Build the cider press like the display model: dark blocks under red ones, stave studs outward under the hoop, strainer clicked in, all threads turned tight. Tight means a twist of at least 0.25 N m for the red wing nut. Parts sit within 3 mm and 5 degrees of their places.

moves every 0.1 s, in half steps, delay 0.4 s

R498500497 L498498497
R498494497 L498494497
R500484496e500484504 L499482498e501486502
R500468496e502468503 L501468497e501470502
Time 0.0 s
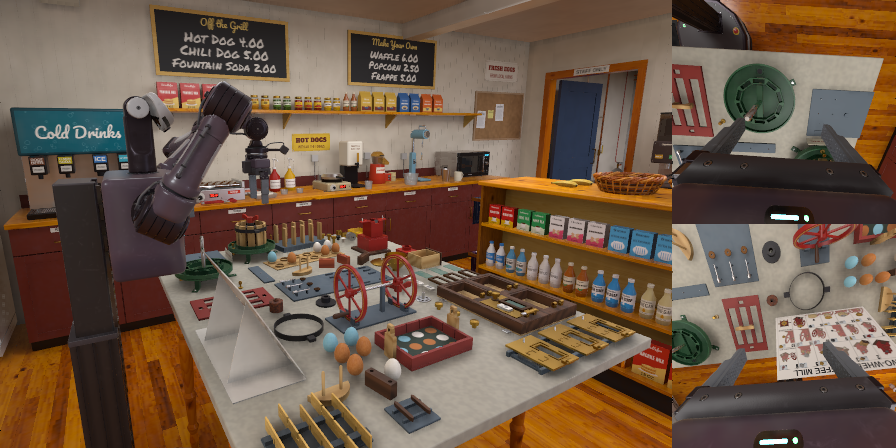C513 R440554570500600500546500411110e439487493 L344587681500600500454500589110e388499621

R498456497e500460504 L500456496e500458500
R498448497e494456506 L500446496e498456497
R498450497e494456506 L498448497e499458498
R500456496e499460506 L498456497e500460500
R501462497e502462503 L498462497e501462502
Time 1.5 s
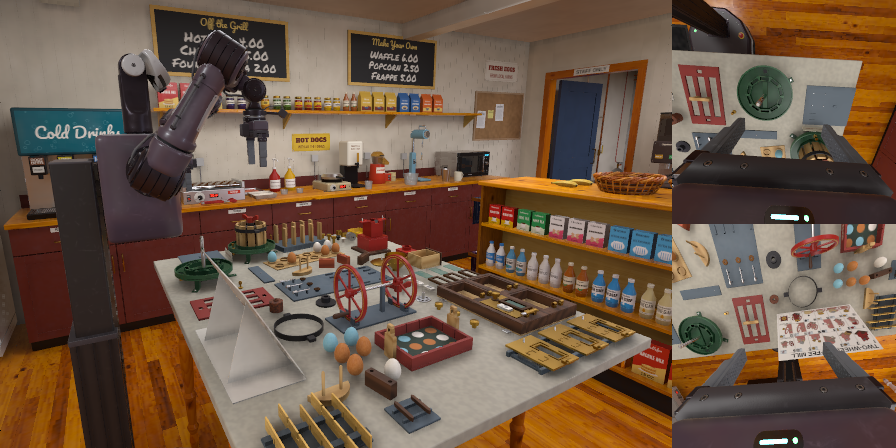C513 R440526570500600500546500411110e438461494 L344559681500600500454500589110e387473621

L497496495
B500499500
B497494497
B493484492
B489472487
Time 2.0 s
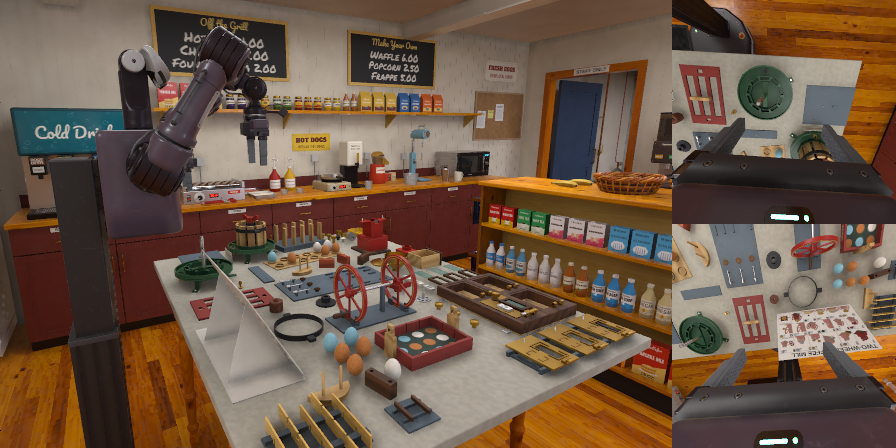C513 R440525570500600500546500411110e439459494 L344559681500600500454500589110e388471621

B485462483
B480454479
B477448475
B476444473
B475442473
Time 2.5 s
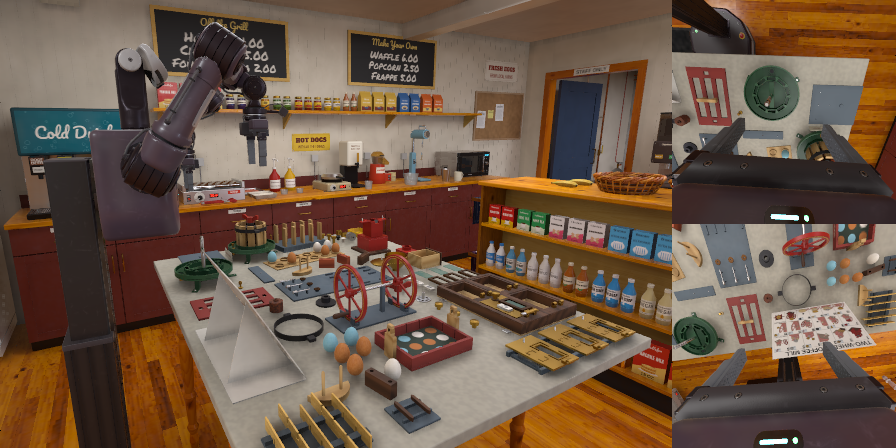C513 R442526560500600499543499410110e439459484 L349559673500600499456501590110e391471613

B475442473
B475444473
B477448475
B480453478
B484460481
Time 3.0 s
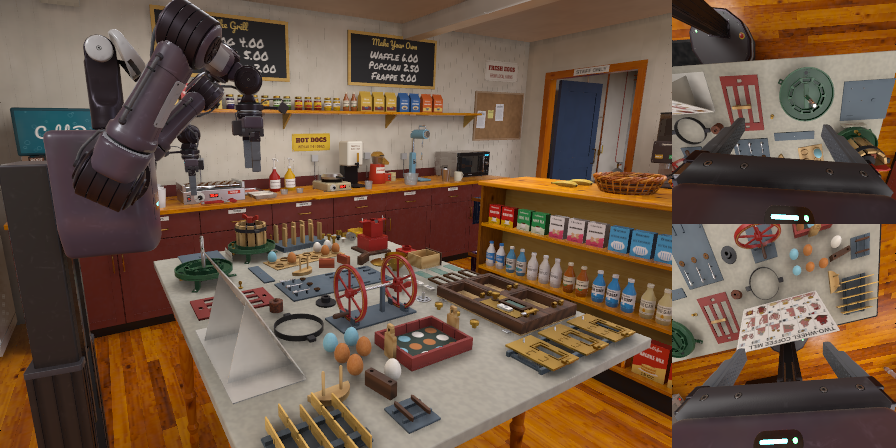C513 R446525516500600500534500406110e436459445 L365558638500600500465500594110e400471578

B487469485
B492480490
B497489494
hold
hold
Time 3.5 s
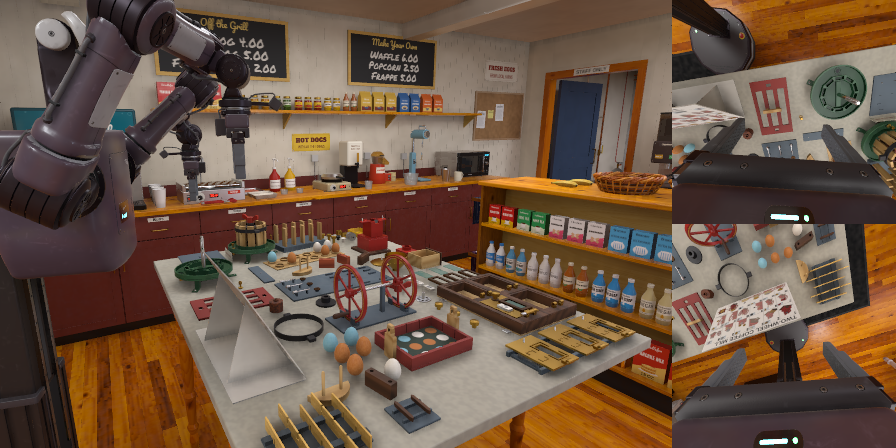C513 R446525479500600500526500403110e429459409 L376558608500600500474500596110e406471544

hold
hold
hold
hold
hold
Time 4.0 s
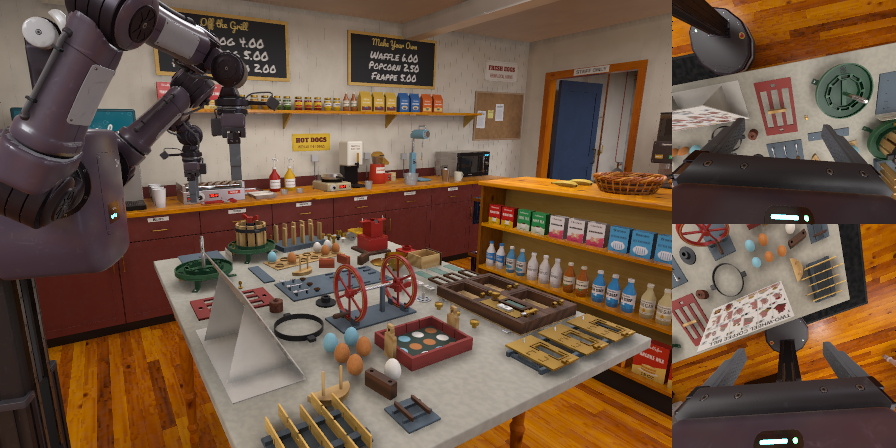C513 R447525476500600500525500403110e429459400 L378558605500600500475500597110e409471535

hold
hold
R513514494501484502464e485490514
R515526493501464502500e485490509
R520538495503442501500e498498508
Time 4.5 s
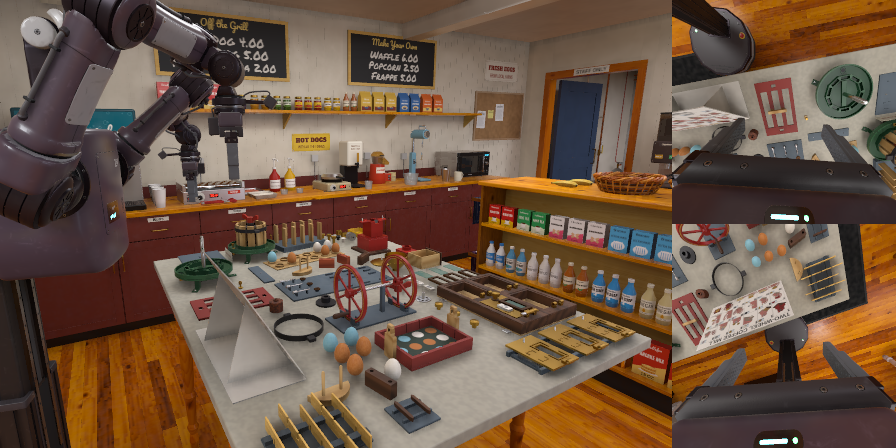C513 R445525475500600500525500403110e429459400 L376558605500600500475500597110e408471535

R527550495503424501500e510506508
R537562491504412500500e520512509 L503502498
R541566491504406500500
R541566491504402500500
R538566493506400499500
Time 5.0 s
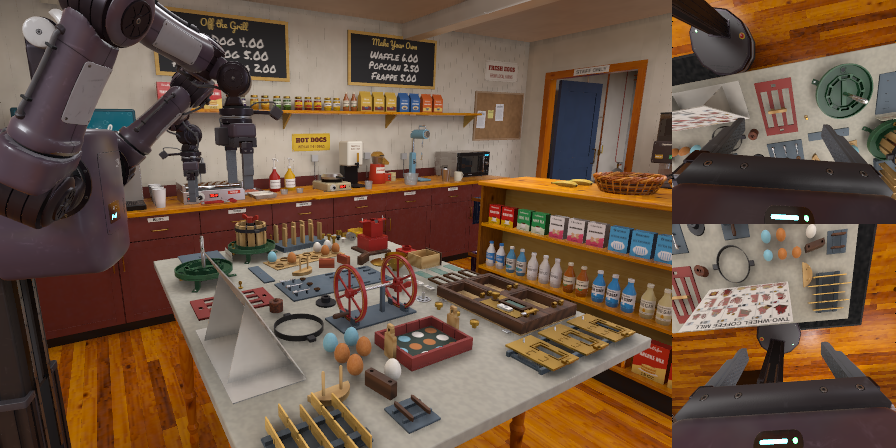C513 R449531475499600501556501417097e428459398 L377558605500600500475500597110e408471535

R536566494506402499500e510506520 L501500497
R537566491505402497500e506504525
R537566491507402496500e507506526
R540566492507402496500e516512526
R540566492507402496500e533530519
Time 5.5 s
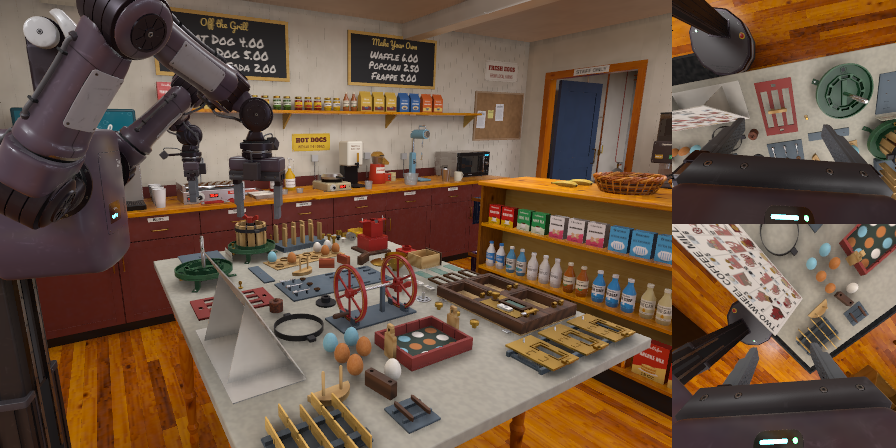C513 R459549473497600504600503494074e434463397 L377558605500600500475500597110e409471535

R540566492509402495500e544544510
R540566492509402495500e548552506
R540566492507402493500e545554508
R538566493509400492500e540552508
R538566493509400492500e537554507
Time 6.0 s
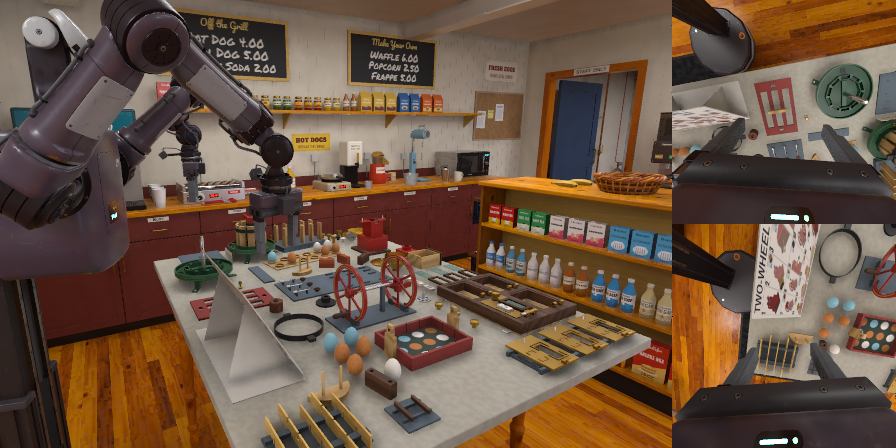C513 R468567471495600506564498577074e439467400 L377558605500600500475500597110e408471535

R538566493509402492500e533554508
R538568493511402491500e530556510
R538566493511402491500e526554508
R537566491510402489500e523554511
R538566493512402488500e520552513
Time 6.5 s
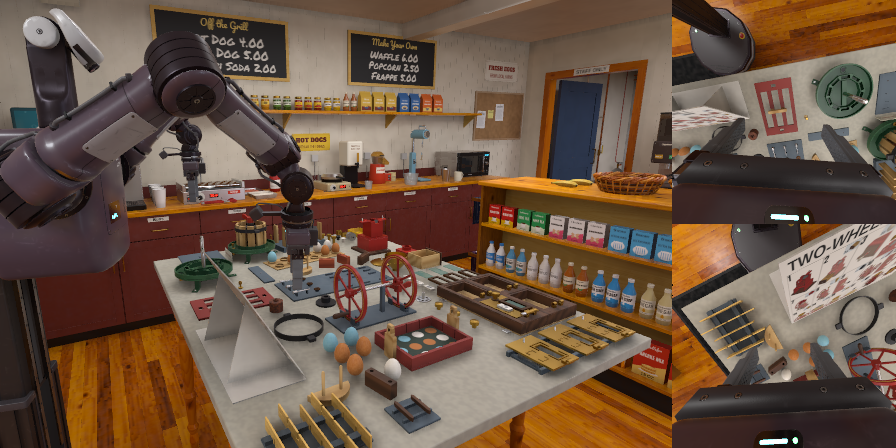C513 R479585470494599510475489596074e451483399 L377558605500600500475500597110e408471535

R538566493512402488500e517552516
R538566493512402488500e515554517
R536568494512404488500e513556520
R534574493512412488500e510556520
R529578494510424489500e507558526
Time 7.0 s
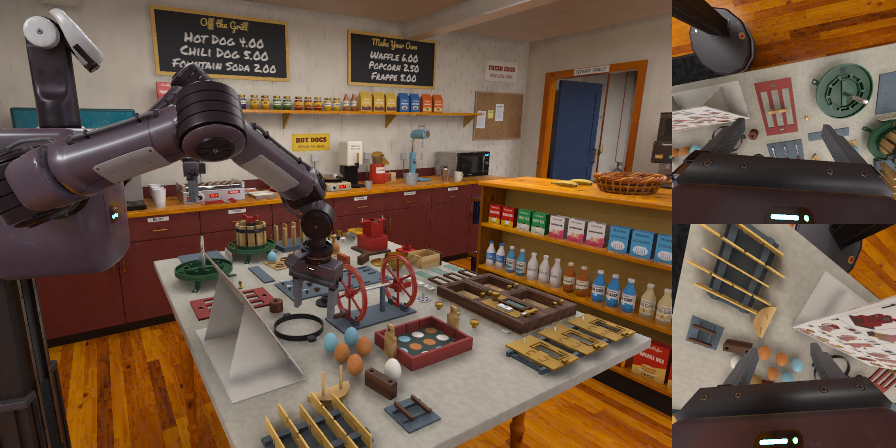C513 R488603468492599514407488535074e458499399 L377558605500600500475500597110e408471535

R521572496506448491500e506552525
R512566497504470495500e501544525
R506556499503486498500
R503542498
R503522498
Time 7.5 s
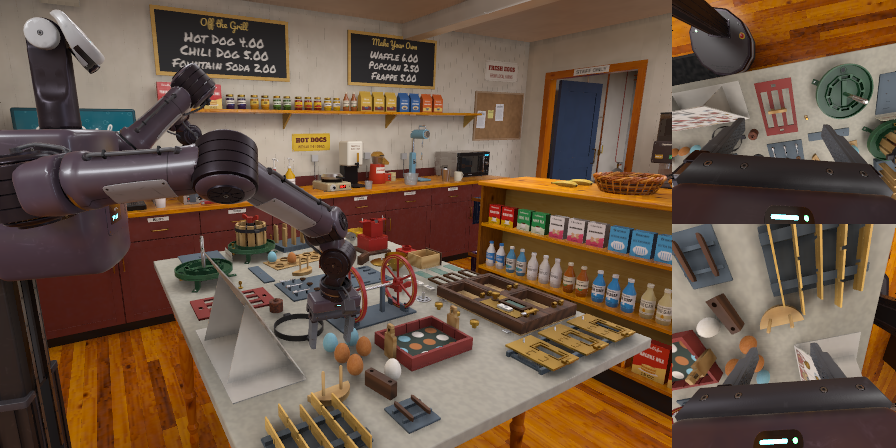C513 R497622466490598516410498456074e462515403 L377558605500600500475500597110e408471535

hold
hold
hold
hold
hold
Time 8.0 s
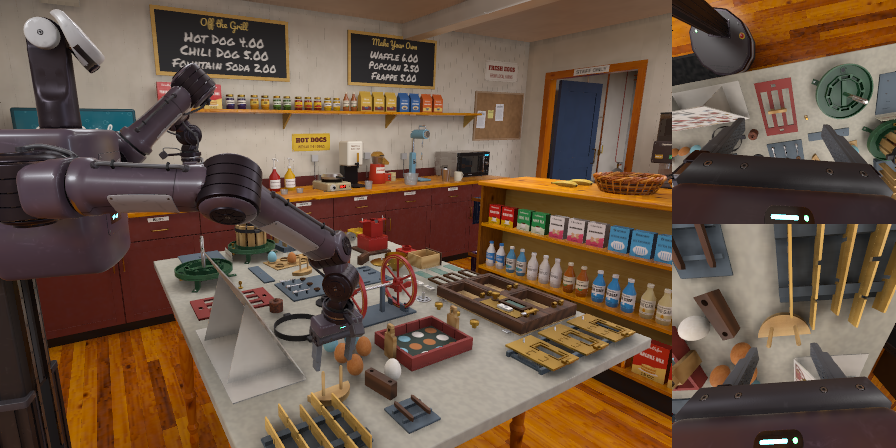C513 R498633466490598517414500448074e462524406 L377558605500600500475500597110e408471535

hold
R505506497
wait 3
R502518503
R500532507498500501500
R499542503
R503544501
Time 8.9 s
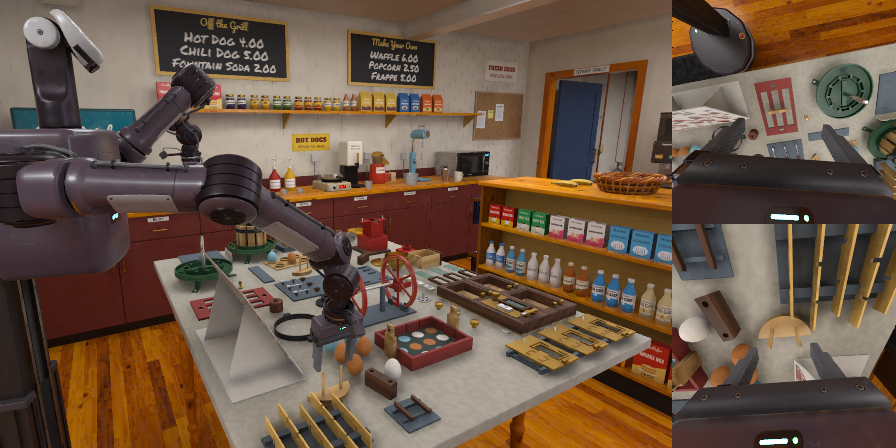C513 R498633466490598517414501448074e462524406 L377558605500600500475500597110e408471535

R502540499
R502530499
R503516498
hold
hold
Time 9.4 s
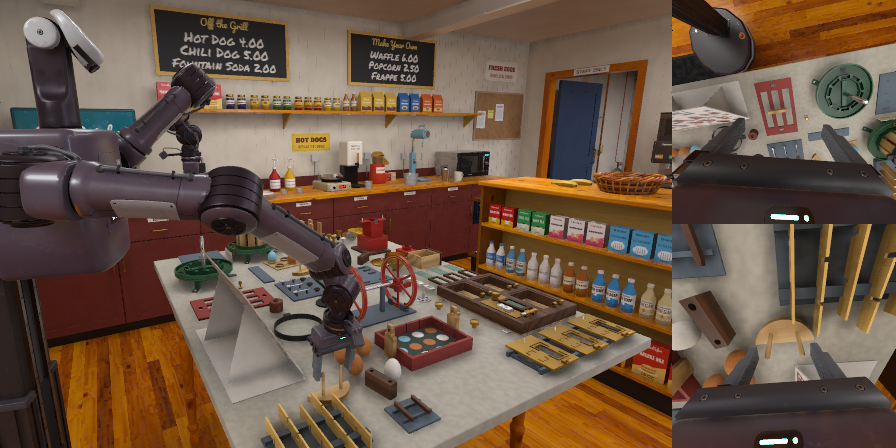C513 R498641467490598516414500448074e461530410 L377558605500600500475500597110e408471535

R502504499500500500460
R502504499500500500460
R502504499500500500460
R503502498500500500460
R503502498500500500460
R503502498500500500490
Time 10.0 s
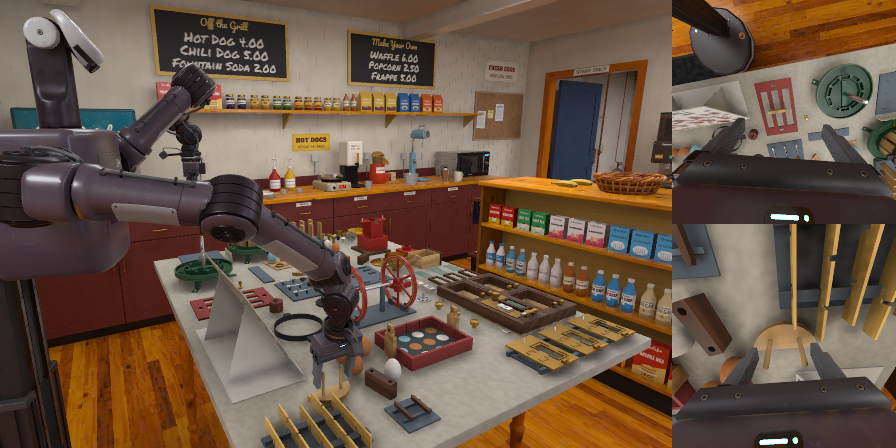C513 R498645467490598516414500448074e461532412 L377558605500600500475500597110e408471535

R502502499500500500490
R502502499500500500490
hold
hold
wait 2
R502502511
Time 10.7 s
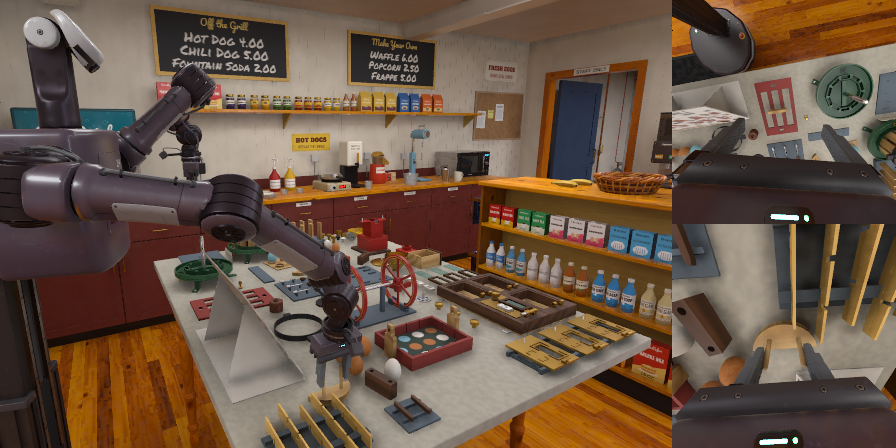C513 R497645467490598516414500448055e461532412 L377558605500600500475500597110e408471535

R499502522
R495500526
R496498524
R499486514
R500472504
R503454498
R503444498
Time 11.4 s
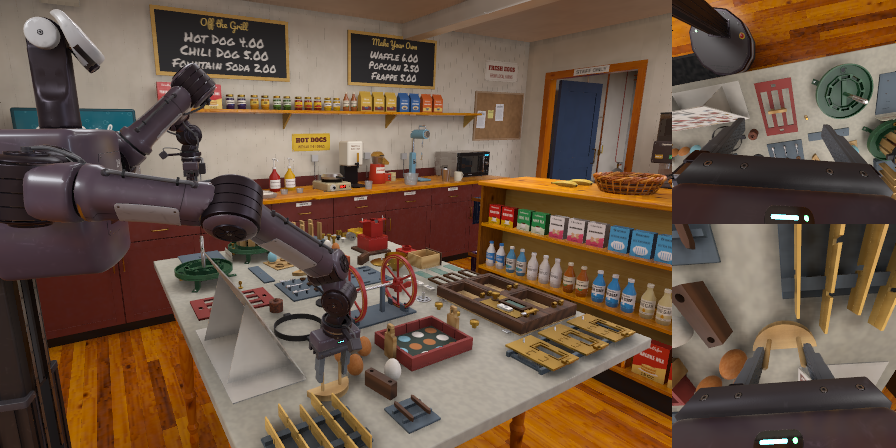C513 R497644472490598516414500448055e460533414 L377558605500600500475500597110e408471535

R503450498
R502466499
R502484499
hold
hold
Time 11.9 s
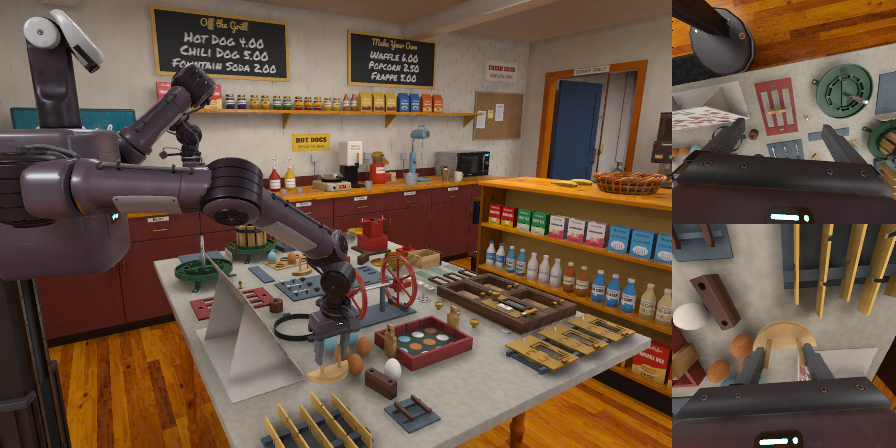C513 R496633473491598516414500448055e461526412 L377558605500600500475500597110e408471535

hold
hold
R502482499
R502458499
R503434498
R502420496
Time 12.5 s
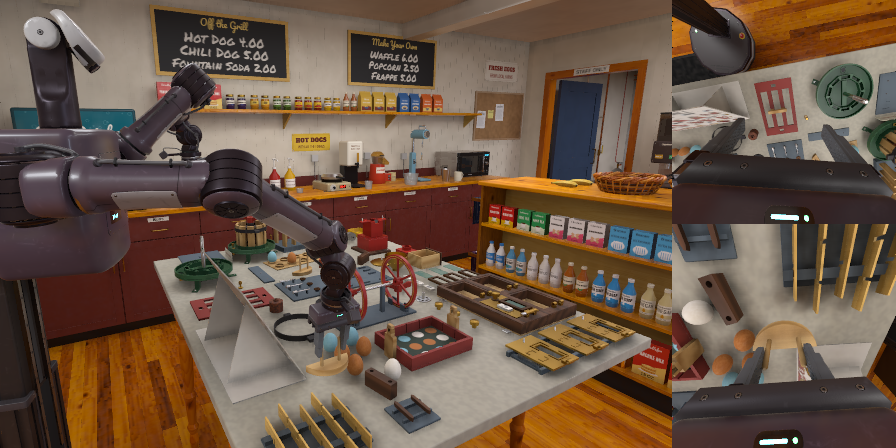C513 R496629473490598516414500448055e461522411 L377558605500600500475500597110e408471535

R503406498
R503400498
R502406499
R502420499
R503444498
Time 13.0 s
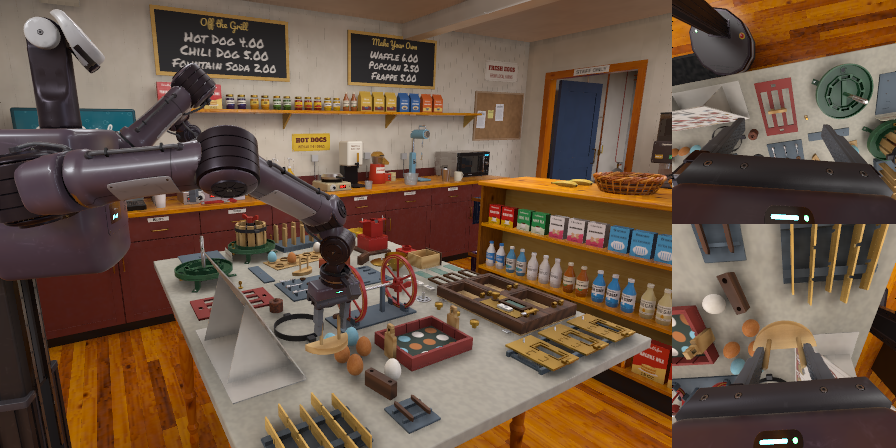C513 R496613473491598516414500448055e461513407 L377558605500600500475500597110e408471535

R504462500
R504484500
R503498498
hold
hold
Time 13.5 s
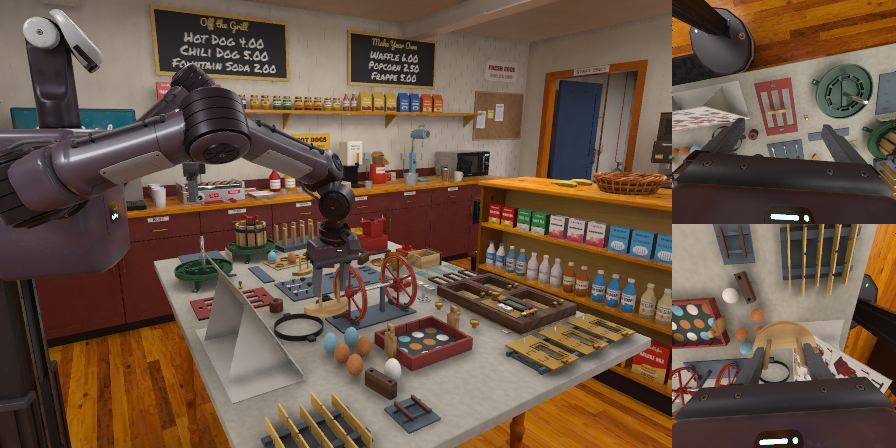C513 R496591473491598516414500448055e459500404 L377558605500600500475500597110e408471535

B499500500
B491497500
R502502499 B478494500
B469491500
B471492499
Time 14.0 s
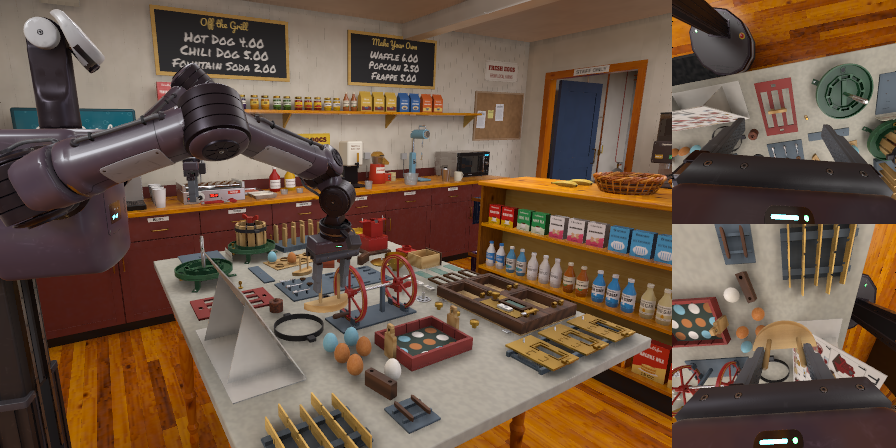C513 R496589473490598516414500448055e458499404 L377558605500600500475500597110e408471535

B483496500
B498501504
B508508511
B514515521
B518521530
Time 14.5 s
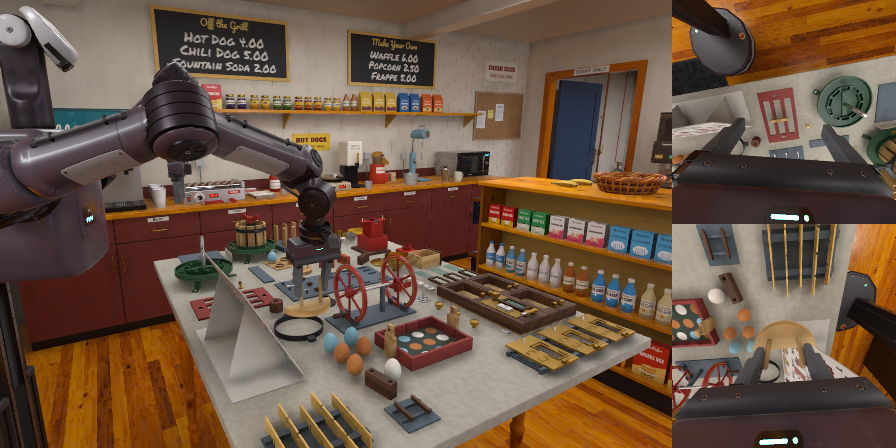C513 R484588465491598516414501448055e448499397 L365558597501600500475500597110e399471528

B521525538
B523531546
B525537554
B528542561
B532546567
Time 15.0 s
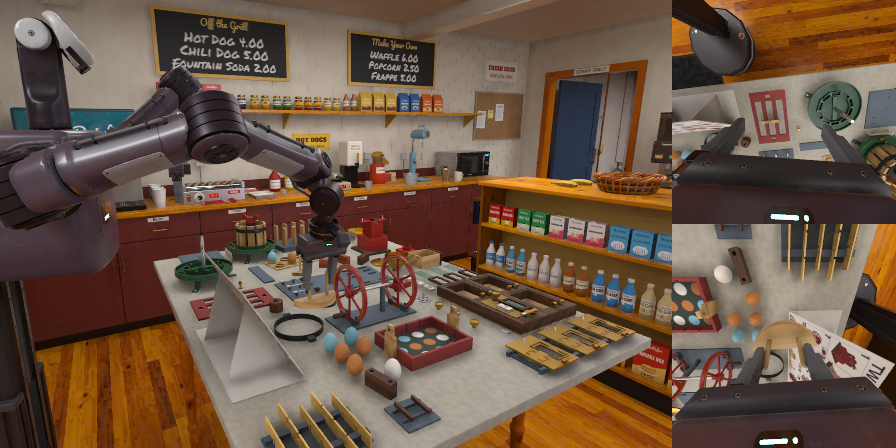C513 R490591486488598515418499442055e453499412 L362559609499600499468500595110e395471540

B535550571
B537553574
B538554577
B538555580
B538555580
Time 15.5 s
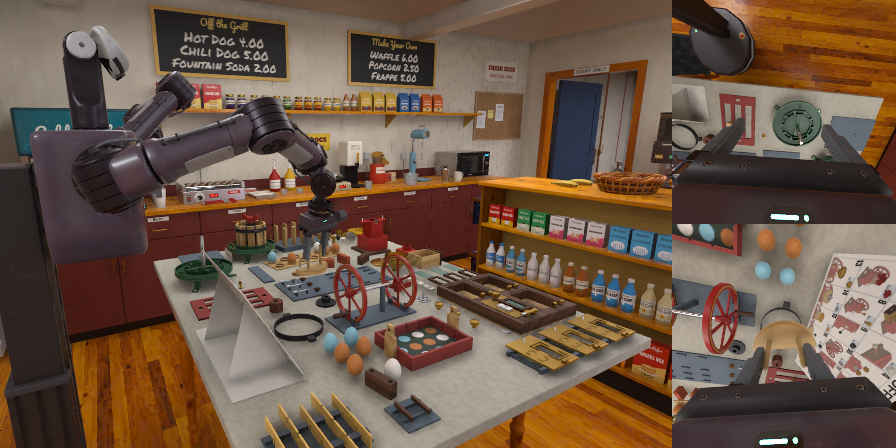C513 R483589542486598513434500425055e466498459 L330558632500600500447500585110e381471573

B538554579
B537554578
B536552575
B535549570
B533545566
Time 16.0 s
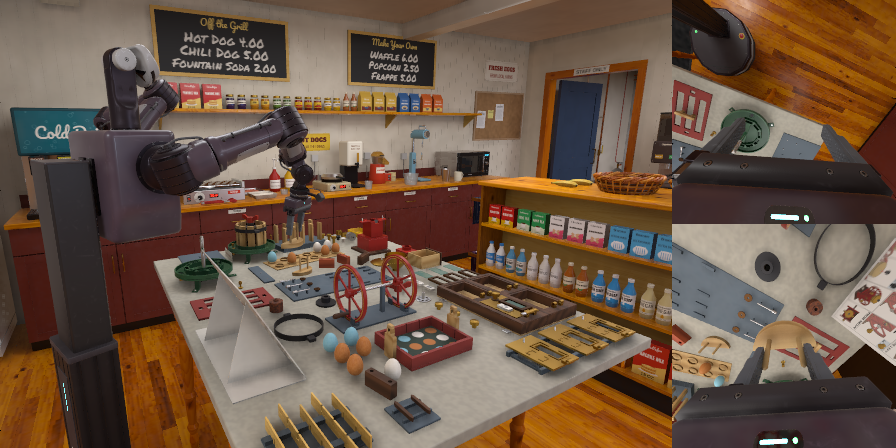C513 R458590615483598507459500409055e467498529 L285558656500600500424500565110e351471613

B530541561
B526536554
B523532546
B520526538
B515520530
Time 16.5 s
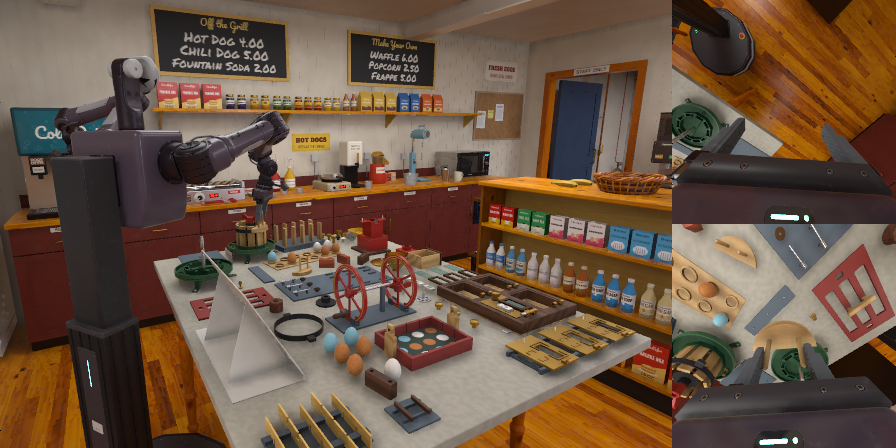C513 R417590672482598502486499401055e448498593 L240559664500600499409501542110e314471641

B511514522
B506508512
hold
hold
hold
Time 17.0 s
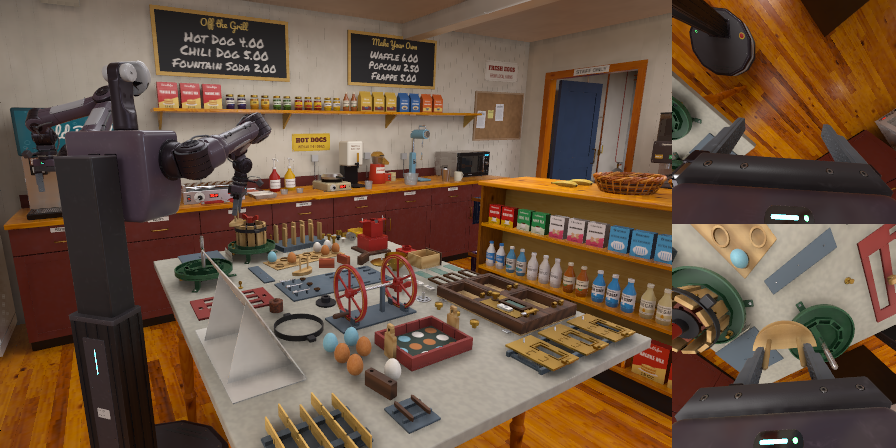C513 R388590698482598499501500400055e429498627 L214559662500600500404501528110e289471652

hold
hold
R495488496500504500500
R494476487500508500500 L501498497
R489480467501520497500
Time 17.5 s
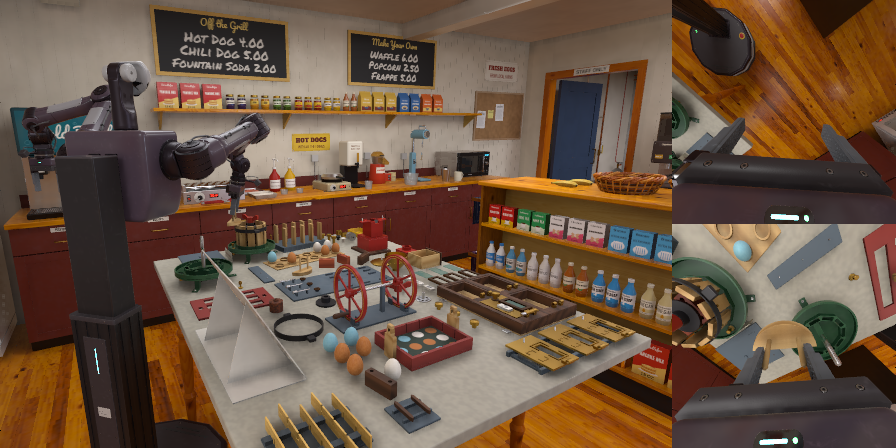C513 R386589699481598500502500400055e427498631 L213558661500600500404500527110e286471653

R481494446499534498500
R468498426499550498500
R456498414499562498500
R449500402499572498500
R447502399500576500500
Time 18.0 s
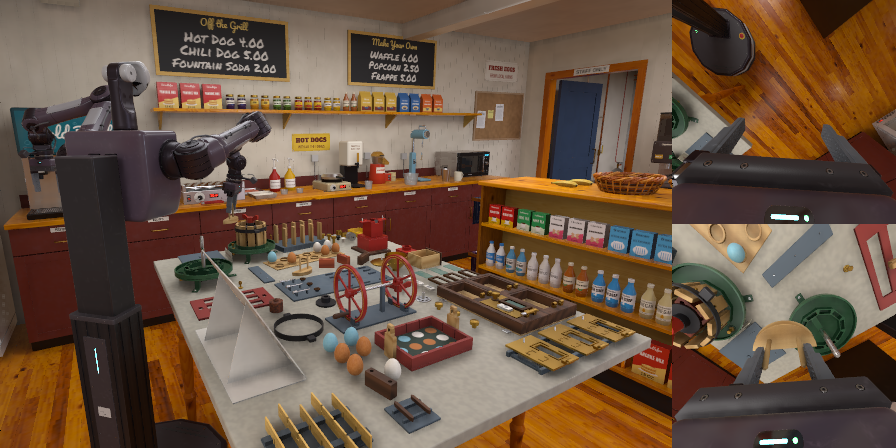C513 R383587695483598502490500400055e429496629 L212558662500600500404500527110e285471653

R450514404501570502500e506510499
R456532414502562503500e496516509
R470554436502546503500
R482572459501530502500
R492582479499516503500
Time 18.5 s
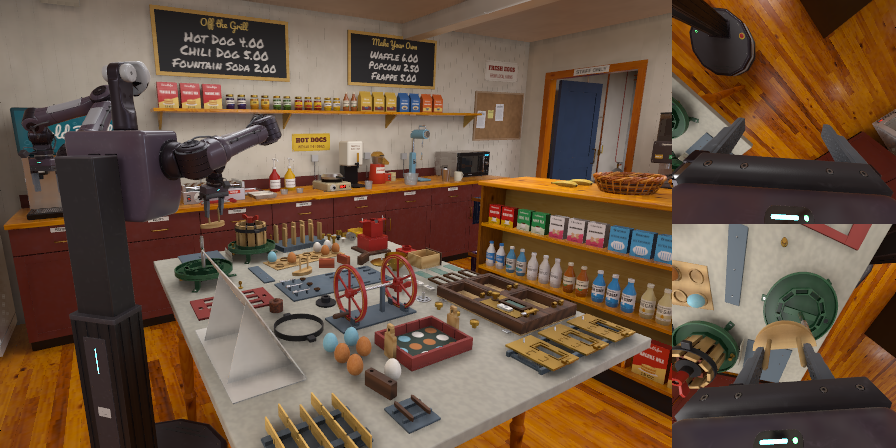C513 R370587670488599512434501425055e439500623 L212558662500600500404500527110e285471653

R498584492
R502584496
R501580494
R501562494
R502544496
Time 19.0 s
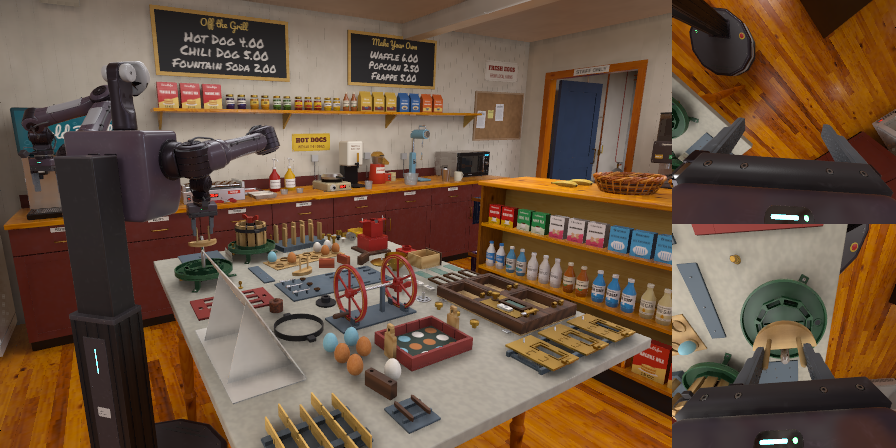C513 R364605658490598516414500450055e437509628 L212558662500600500404500527110e285471653

R502522499
Re494498506
hold
hold
hold
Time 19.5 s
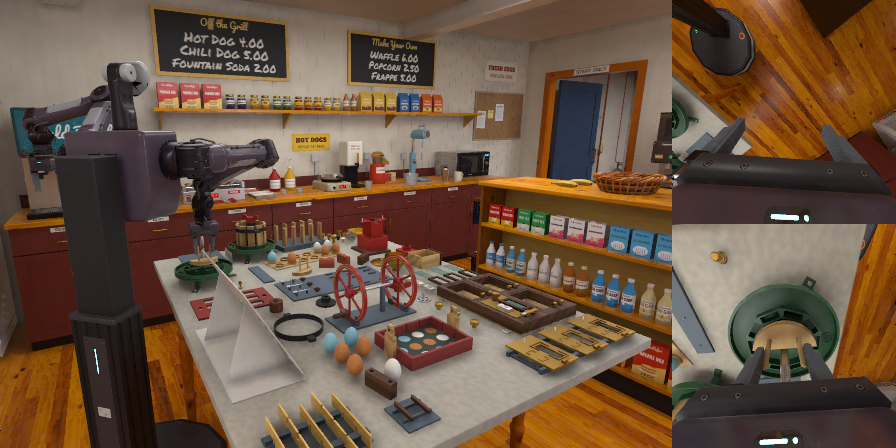C513 R364623658490598516414500449055e435520630 L212558662500600500404500527110e285471653

hold
hold
R501496494
R502494492
hold
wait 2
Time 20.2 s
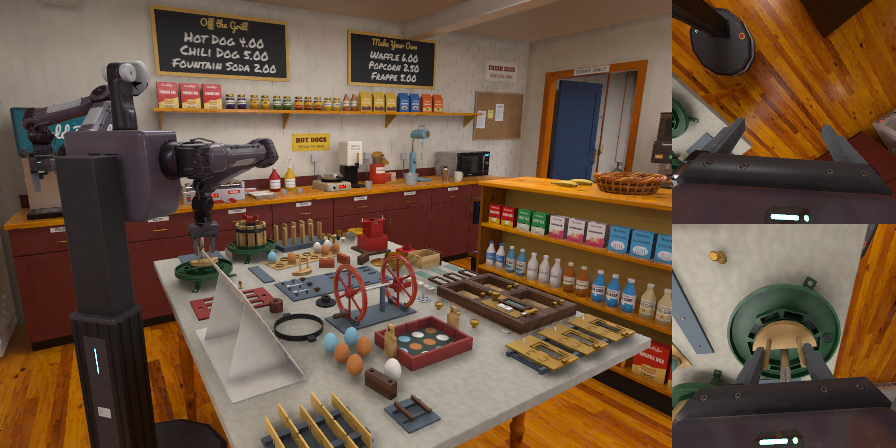C513 R364623658490598516414500449055e434520631 L212558662500600500404500527110e285471653

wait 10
R499504503502502499500
R497510507
R495512508
R498512508
R500512504
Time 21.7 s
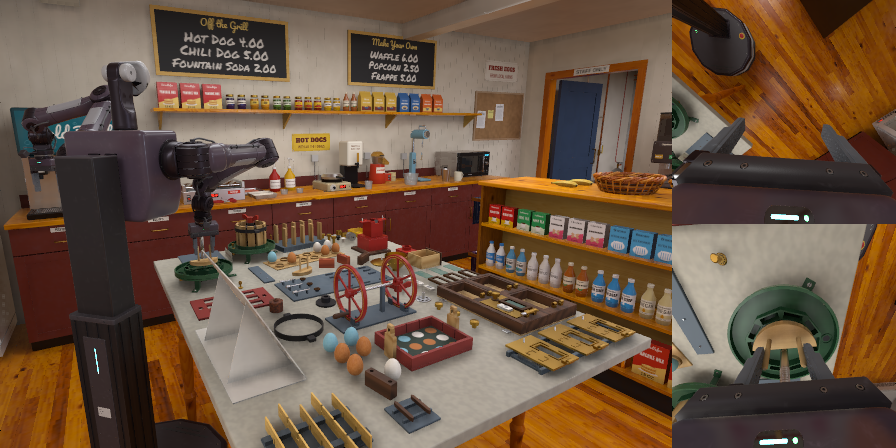C513 R364623657490598516414500449055e435520630 L212558662500600500404500527110e285471653

R500510500
R502508499 L502498496
R501506497
R501504494
R501504494
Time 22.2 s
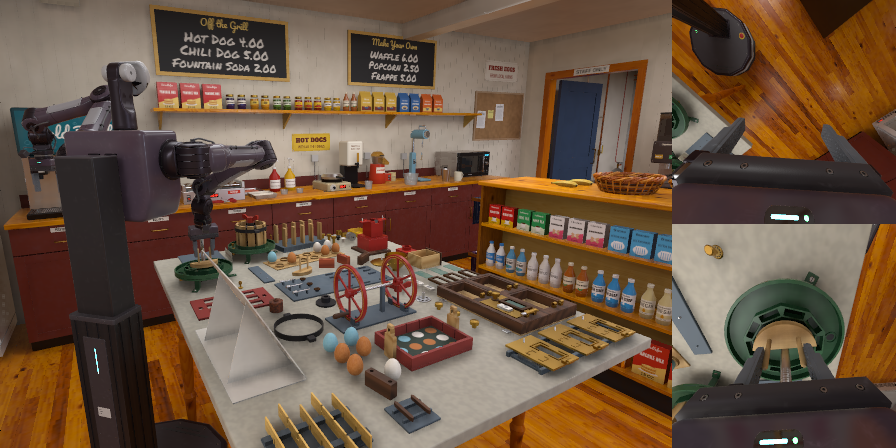C513 R363626660491598517413500450055e433522632 L212558662500600500404500527110e285471653

R502506496
R501508497
R501510497
R502510499
R502512499
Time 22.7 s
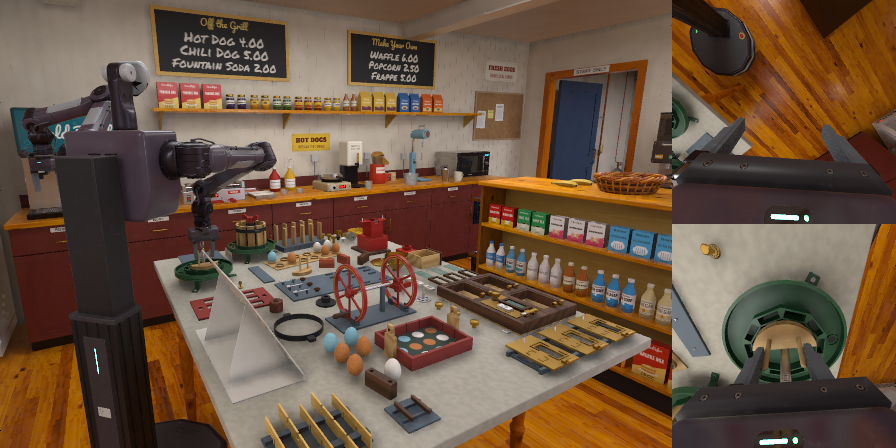C513 R363628660491598517413500450055e432523632 L212558662500600500404500527110e285471653

R501512497
R501506497
hold
hold
R502500499500500500510
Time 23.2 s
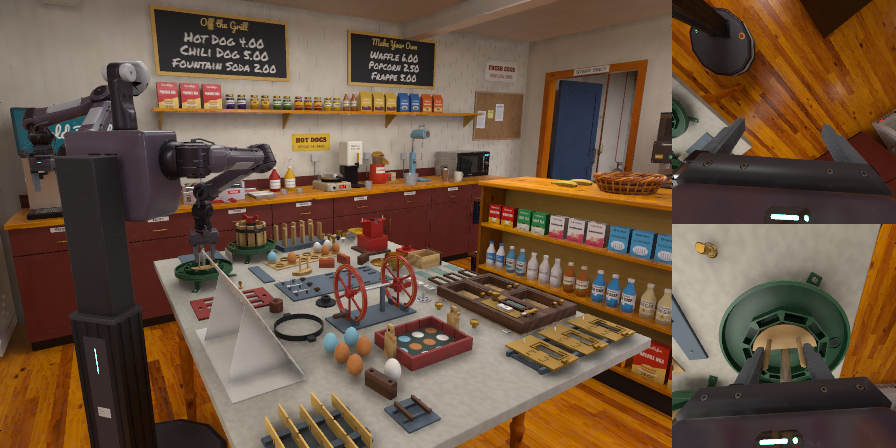C513 R363631660491598517413500450055e432525632 L212558662500600500404500527110e285471653

hold
hold
R502500496
hold
hold
R501486497
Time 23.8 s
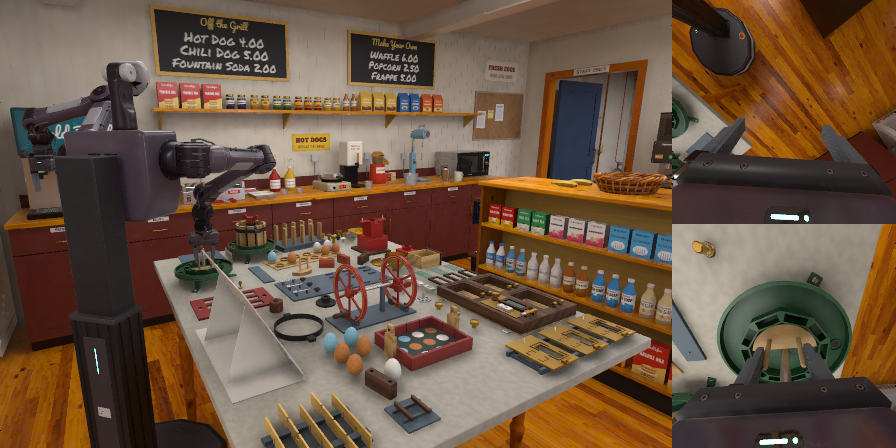C513 R363632660491598516413500450055e432526632 L212558662500600500404500527110e285471653

R501462497
R502442499
R504434500
R521444504500498500509
R543468509500496500500
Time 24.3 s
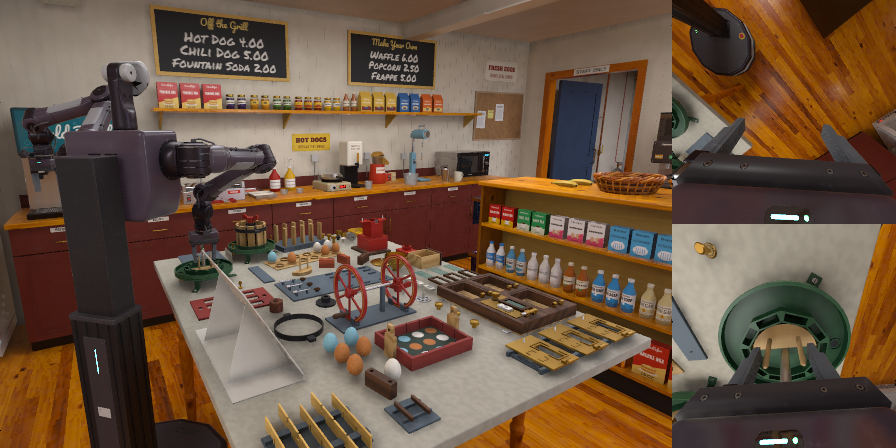C513 R363630660491598516413500450065e432525632 L212558662500600500404500527110e285471653

R572488517500492500500
R597496525500490500500e552484454
R612500529500488500500e555480445
R618500531500488500500
R618498531499488498500
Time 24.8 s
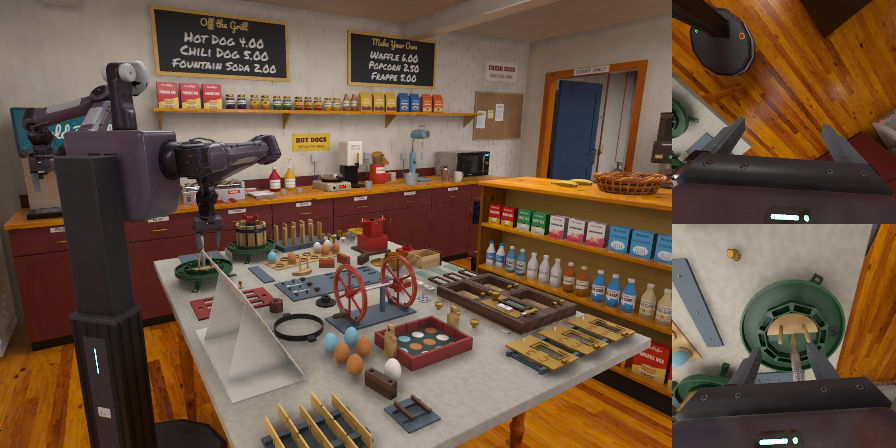C513 R369617662490598516415500448065e438517628 L212558662500600500404500527110e285471653

R619498532500486500500
R618500531500486500500
R619500530502488499500
R619498532502488499500
R620498531500486500500e506508491
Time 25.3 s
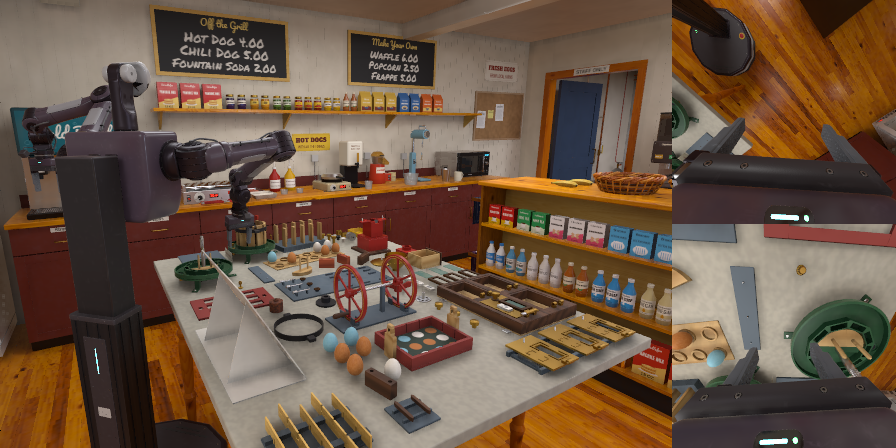C513 R401617671489598515421500438074e452513613 L212558662500600500404500527110e285471653

R618498531500486500500e501512502
R618500531502488499500e494518513
R612504529502488499500e489520523
R603516526500488500500e478524537 Le502504499
R584532521499490498500
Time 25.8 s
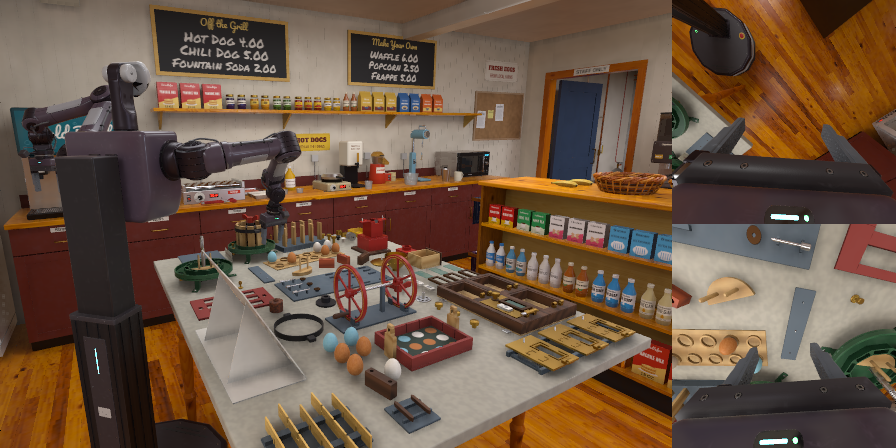C513 R434617680486598513430500429074e457514605 L212558662500600500404500527110e285471653

R554548516501494497500
R529554508
R512550500
R503532498502500499500
hold
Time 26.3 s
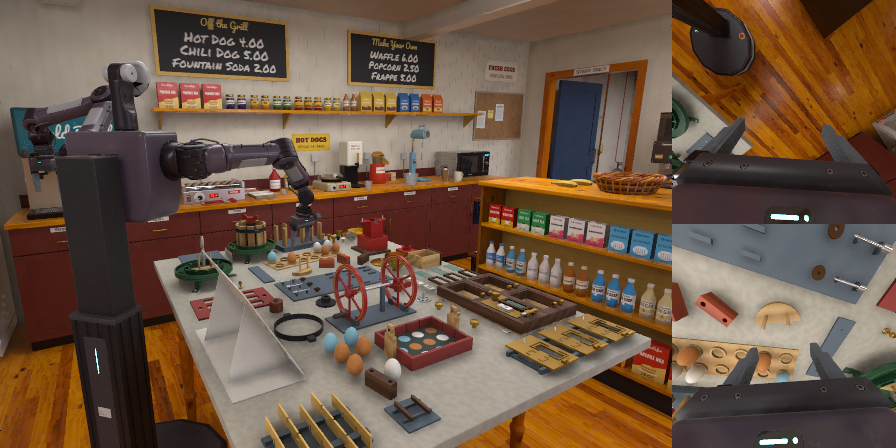C513 R461623687485598512438500422074e454520611 L212558662500600500404500527110e285471653

hold
R498498497
hold
hold
hold
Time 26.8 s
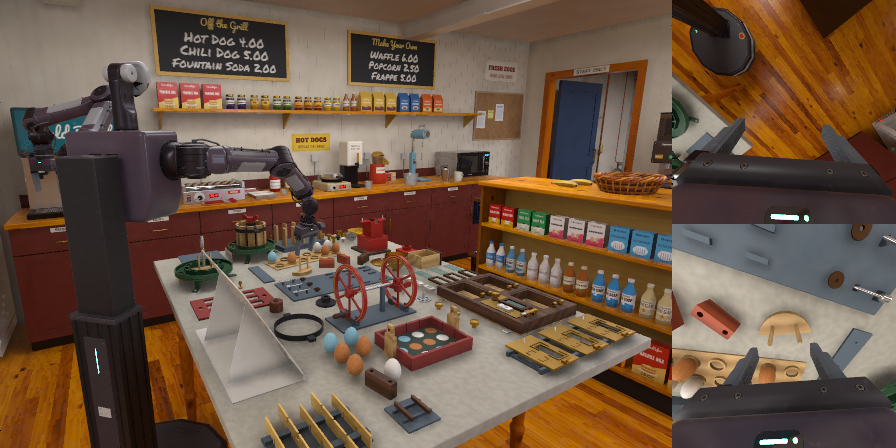C513 R464632688485598512438500422074e450527616 L212558661500600500404500527110e285471653

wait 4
R497514495
R495530496500502500500
R496540498
R497540499
R500534496
R498524497
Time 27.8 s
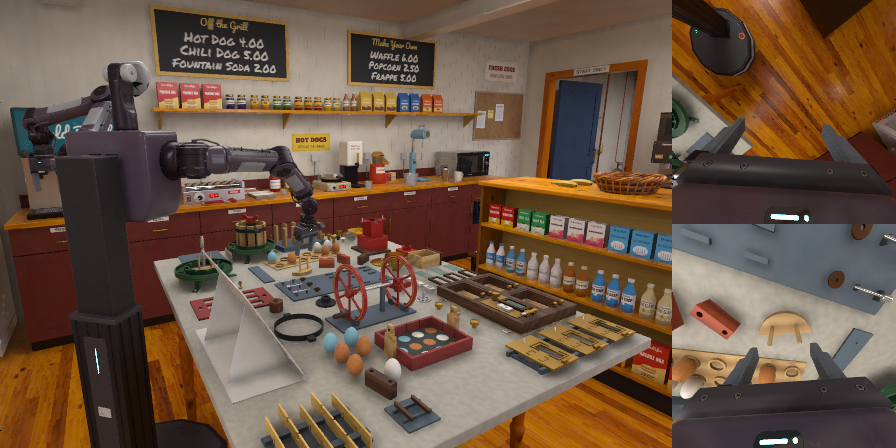C513 R463634688485598512438501422074e450527616 L212558662500600500404500527110e285471653

R498512497
hold
hold
R500498496500500500460
R500498496500500500460
